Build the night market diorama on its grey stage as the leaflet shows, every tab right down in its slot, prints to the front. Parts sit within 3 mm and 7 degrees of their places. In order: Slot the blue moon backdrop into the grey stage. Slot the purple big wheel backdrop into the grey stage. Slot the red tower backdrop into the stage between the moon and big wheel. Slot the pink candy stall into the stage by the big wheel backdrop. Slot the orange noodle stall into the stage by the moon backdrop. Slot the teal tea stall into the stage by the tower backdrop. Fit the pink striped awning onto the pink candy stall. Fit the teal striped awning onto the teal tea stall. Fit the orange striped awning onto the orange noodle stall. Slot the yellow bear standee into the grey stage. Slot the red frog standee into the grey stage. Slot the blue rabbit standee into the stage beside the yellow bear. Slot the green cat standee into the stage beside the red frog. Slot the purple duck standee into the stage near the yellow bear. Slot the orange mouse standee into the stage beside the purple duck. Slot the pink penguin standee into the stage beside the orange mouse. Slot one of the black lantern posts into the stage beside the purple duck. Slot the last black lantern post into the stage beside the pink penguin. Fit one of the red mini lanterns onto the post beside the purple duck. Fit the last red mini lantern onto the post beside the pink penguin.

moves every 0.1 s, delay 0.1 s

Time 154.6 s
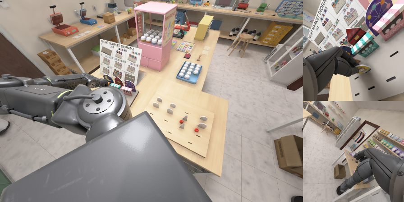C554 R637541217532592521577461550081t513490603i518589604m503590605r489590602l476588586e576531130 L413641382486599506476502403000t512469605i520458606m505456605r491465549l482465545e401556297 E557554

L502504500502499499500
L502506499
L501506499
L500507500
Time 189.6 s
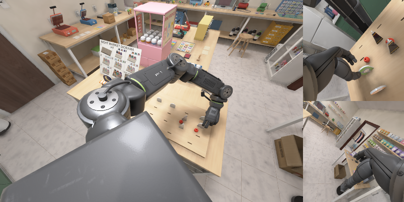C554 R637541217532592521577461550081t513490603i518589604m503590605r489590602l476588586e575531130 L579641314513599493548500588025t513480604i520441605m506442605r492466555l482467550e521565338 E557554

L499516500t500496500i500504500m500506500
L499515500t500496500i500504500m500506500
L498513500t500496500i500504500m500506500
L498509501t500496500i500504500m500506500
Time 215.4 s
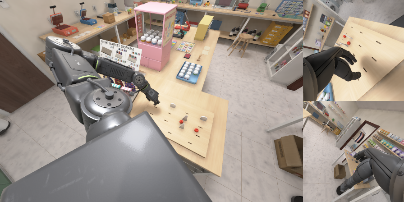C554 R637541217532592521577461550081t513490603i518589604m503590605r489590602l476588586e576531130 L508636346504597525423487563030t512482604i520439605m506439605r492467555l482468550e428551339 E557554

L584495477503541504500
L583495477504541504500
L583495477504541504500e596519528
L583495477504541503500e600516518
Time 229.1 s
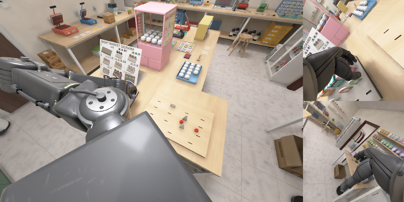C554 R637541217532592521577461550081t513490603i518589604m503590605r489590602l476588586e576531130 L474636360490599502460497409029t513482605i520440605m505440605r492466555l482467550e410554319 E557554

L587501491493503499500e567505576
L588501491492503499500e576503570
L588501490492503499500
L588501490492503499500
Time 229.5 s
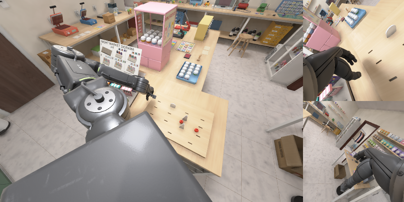C554 R637541217532592521577461550081t513490603i518589604m503590605r489590602l476588586e576531130 L502636358490599493457490410029t513482605i520440605m505440605r492466555l482467550e432555342 E557554

L586502490493503499500
L578504490493502499500
L567507491494502499500
L546510493e551500511
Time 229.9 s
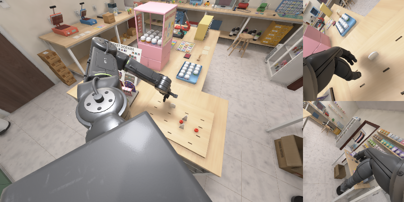C554 R637541217532592521577461550081t513490603i518589604m503590605r489590602l476588586e575531130 L529638355490598485454482413029t513482605i520440605m505440605r492466555l482467550e458556353 E557554

L527511496498501499500e534503505
L512510498e519503502
L504507499
L500504500
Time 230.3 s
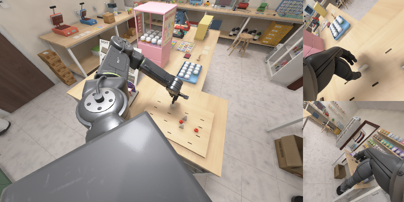C554 R637541217532592521577461550081t513490603i518589604m503590605r489590602l476588586e575531130 L539641353490598483453480414029t513482605i520440605m505440605r492466555l482467550e467557355 E557554

hold
L499501500
hold
hold
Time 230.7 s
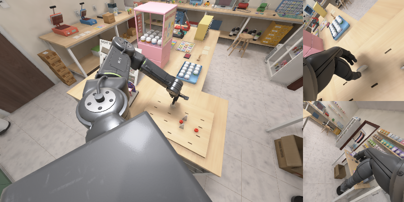C554 R637541217532592521577461550081t513490603i518589604m503590605r489590602l476588586e575531130 L539642353491598483453480414029t513482605i520440605m505440605r492466555l482467550e467557355 E557554

hold
hold
hold
L498499499
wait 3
L499505500t500496500i500502500m500503500
L499510500t500494500i500504500m500505500
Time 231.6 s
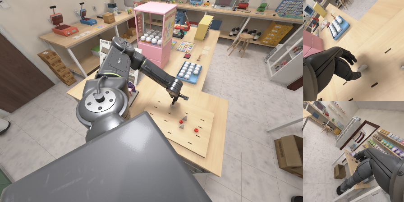C554 R637541217532592521577461550081t513490603i518589604m503590605r489590602l476588586e575531130 L539642353491598483453480414029t513482605i520440605m505440605r492466555l482467550e467557355 E557554

L499516500
L499519499t500495500i500504500m500505500
L499519499t500495500i500504500m500505500
L499516499t500495500i500504500m500505500
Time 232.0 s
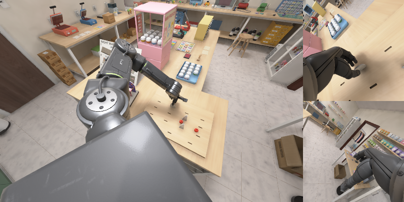C554 R637541217532592521577461550081t513490603i518589604m503590605r489590602l476588586e575531130 L538648353491598483453480414016t513474605i520445605m505447605r492466555l482467550e469559355 E557554

L499511500t500495500i500504500m500505500
L499506500t500495500i500504500m500505500
Lt499495500i500504500m500505500
Lt499495500i500505500m500505500
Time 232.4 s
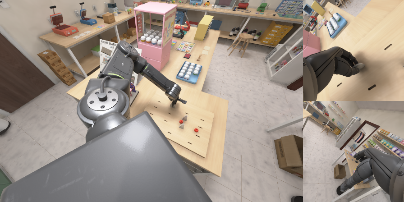C554 R637541217532592521577461550081t513490603i518589604m503590605r489590602l476588586e575531130 L538651353491598483453480414005t513469605i520450605m505453605r492466555l482467550e470561355 E557554

L499498499t500494500i500505500m500505500
L499496499t500499499i500505500m500500499
L499492500i499505500
L499489500t500492497i499502499m500504498
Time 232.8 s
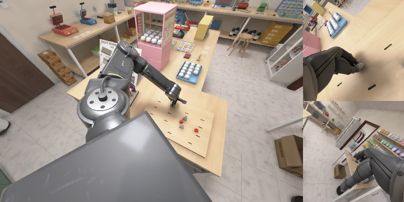C554 R637541217532592521577461550081t513490603i518589604m503590605r489590602l476588586e575531130 L538650353491598483453480414002t513468605i521454606m505453606r492466555l482467550e470561355 E557554

L499486500t501488497m500506499r500500498l500500498
L499484499m500505499
L499483499i499503498r500500497
L499484499t500492497i499505498m500506497l500500498e497490501
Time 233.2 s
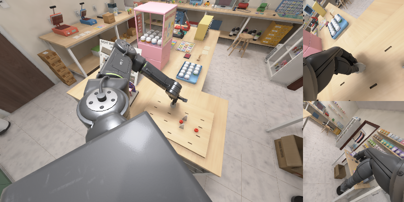C554 R637541217532592521577461550081t513490603i518589604m503590605r489590602l476588586e575531130 L538646353491598483453481414000t513466605i520452606m505454606r492466553l482467548e468559355 E557554

L499486500r500500498e498493500
L500490500
L499494500t500492498i499504499r500499498l500499498
L499497500
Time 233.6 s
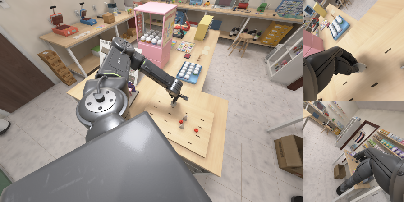C554 R637541217532592521577461550081t513490603i518589604m503590605r489590602l476588586e575531130 L538642353491598483453480414000t513466605i520453605m506454606r492466551l482467546e466557355 E557554

hold
hold
hold
hold
Le496508499
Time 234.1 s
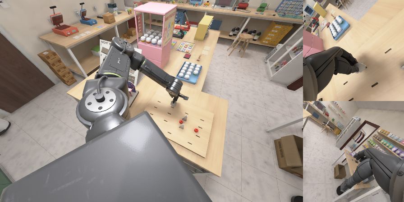C554 R637542217532592521577461550081t513490603i518589604m503590605r489590602l476588586e575531130 L538642353491598483453480414000t513466605i520453606m506454606r492465550l482466545e466557355 E557554

Le492518497
Le488523496
Le488524495
Le488525494
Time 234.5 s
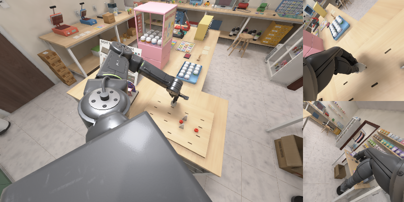C554 R637541217532592521577462550081t513490603i518589604m503590605r489590602l476588586e575531130 L539641353491598483453480414000t513466605i520453606m506454606r492465550l482466545e463562354 E557554

Le489525493
Le490526492
Le490527491
Le491527490
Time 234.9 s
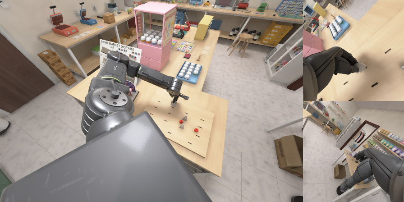C554 R637541217532592521577461550081t513490603i518589604m503590605r489590602l476588586e575531130 L539642353490598483453480414000t513466605i520453606m506454606r492465550l482466545e459571351 E557554

L499499500e491528489
Le492529488
Le493533485
Le494536482
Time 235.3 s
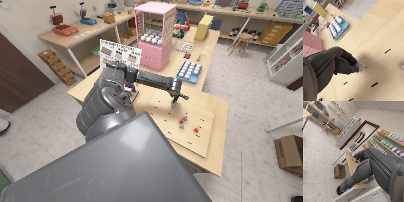C554 R637541217532592521577461550081t513490603i518589604m503590605r489590602l476588586e575531130 L539641353491598483453480414000t513466605i520453606m506454606r492465550l482466545e457580347 E557554

L497497499500501500500e494528485
L495492498500503500500e493512492
L492488497501506500500e490492501
L487487496501510500500e486478506
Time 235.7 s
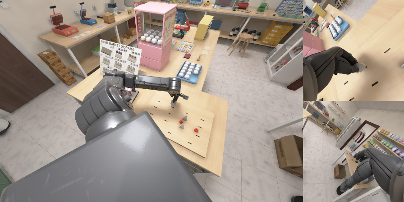C554 R637541217532592521577461550081t513490603i518589604m503590605r489590602l476588586e575531130 L538640353490598483451480415000t513466605i520453606m506454606r492465550l482466545e454585344 E557554

L478489494501517499500
L464493491501527499500
L452496488502535499500
L445498485502541499500
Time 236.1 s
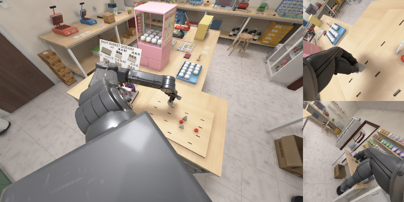C554 R637541217532592521577462550081t513490603i518589604m503590605r489590602l476588586e575531130 L530637351488598487434482427000t513466605i520453606m506454606r492465550l482466545e447576346 E557554

L442499485501543499500
L442499486501544498500
L442500488500544498500t501492497i499503499m499506497
L441500489500544498500
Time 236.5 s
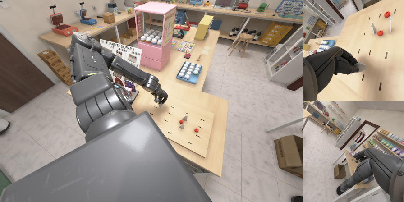C554 R637541217532592521577461550081t513490603i518589604m503590605r489590602l476588586e576531130 L512637347485599497408485465000t513466605i520453606m506454606r492465550l482466545e437550345 E557554

L441500492500544498500
L443499494500544497500
L444499496500545497500
L445499497499545497500
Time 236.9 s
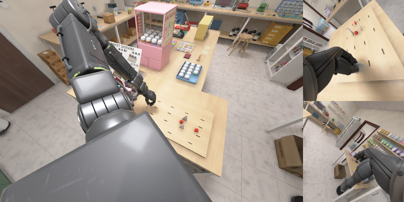C554 R637541217532592521577461550081t513490603i518589604m503590605r489590602l476588586e576531130 L492638345489599506402488518000t513466605i520453606m506455606r492465550l482466545e445524344 E557554

L445500499499545498500
L445500502498545499500
L445501505498545499500
L446501508498545499500
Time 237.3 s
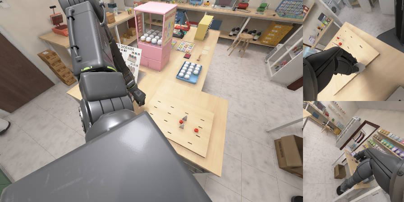C554 R637541217532592521577461550081t513490603i518589604m503590605r489590602l476588586e575531130 L475638346495599509423491563000t513466605i520453606m506455606r492465550l482466545e454520345 E557554

L447501510498545499500
L448500512498545499500
L449500515497544500500
L450501516497544500500e509512507
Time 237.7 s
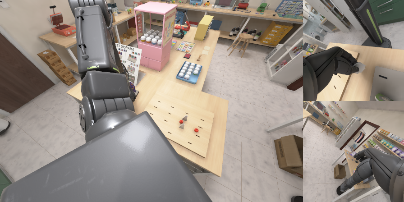C554 R637541217532592521577461550081t513490603i518589604m503590605r489590602l476588586e575531130 L459638349502600508463493593000t513466605i520453606m506455606r492465550l482466545e457523347 E557554

L450501518498544500500
L451501520498545500500
L454503520498543500500
L458507519498540501500
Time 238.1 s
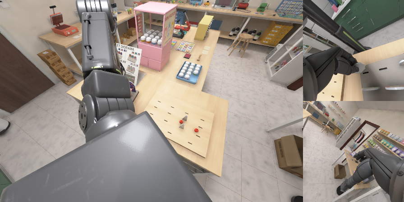C554 R637541217532592521577461550081t513490603i518589604m503590605r489590602l476588586e575531130 L444639355506600504511496599000t513466605i520453606m506455606r492465550l482466545e458527349 E557554

L466511515498532501500
L477513511499522501500t499492498
L487513506500513501500
L494511503
